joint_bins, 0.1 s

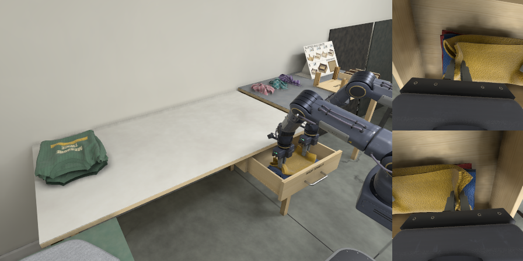R joints -25 85 -41 72 41 39 -17, 556 -110 753, 0 6 -100, -1 -100 -6, 10. L joints 2 79 12 70 -45 42 37, 559 82 753, 0 -6 -100, -1 -100 6, 13. Torso joints 593. Base. Camera -93 1018 1589, 74 -46 -50, -54 -84 -3

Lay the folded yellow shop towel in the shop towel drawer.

128 128 128 128 128 128 128 47 128 128 128 128 128 128 128 65 128 128 128 128
